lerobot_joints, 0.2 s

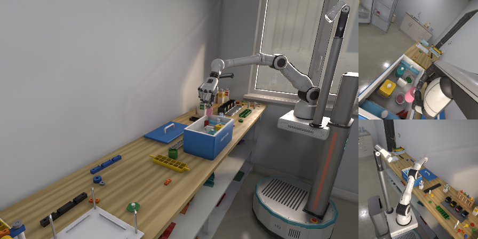R joints -48 45 54 18 69 -85, 474 660 238, 0 6 -100, -19 98 6, 0, tips 24 52 155, 26 79 157, 9 64 90, -14 61 80, -31 60 73. Torso joints 568. Base. Camera -332 1808 666, 64 -68 -35, -73 -69 2
{"j1.pos": -48.3, "j2.pos": 45.1, "j3.pos": 54.1, "j4.pos": 17.5, "j5.pos": 69.1, "j6.pos": -85.5, "grip.pos": 0, "thumb_x.pos": 23.9, "thumb_y.pos": 51.7, "thumb_z.pos": 154.8, "index_x.pos": 26.2, "index_y.pos": 79.0, "index_z.pos": 156.8, "middle_x.pos": 9.0, "middle_y.pos": 64.2, "middle_z.pos": 89.8, "ring_x.pos": -14.5, "ring_y.pos": 60.8, "ring_z.pos": 80.0, "little_x.pos": -31.2, "little_y.pos": 59.5, "little_z.pos": 72.7, "t1.pos": 568.3, "forward.pos": 0.0, "left.pos": 0.0, "turn_left.pos": 0.0}

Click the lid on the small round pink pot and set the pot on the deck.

{"j1.pos": -48.9, "j2.pos": 45.8, "j3.pos": 53.4, "j4.pos": 18.4, "j5.pos": 69.3, "j6.pos": -85.7, "grip.pos": 0, "thumb_x.pos": 24.7, "thumb_y.pos": 60.0, "thumb_z.pos": 150.8, "index_x.pos": 27.4, "index_y.pos": 71.4, "index_z.pos": 152.8, "middle_x.pos": 9.0, "middle_y.pos": 64.2, "middle_z.pos": 89.8, "ring_x.pos": -14.6, "ring_y.pos": 61.0, "ring_z.pos": 79.7, "little_x.pos": -30.6, "little_y.pos": 59.5, "little_z.pos": 72.6, "t1.pos": 568.4, "forward.pos": -0.1, "left.pos": 0.0, "turn_left.pos": 0.0}
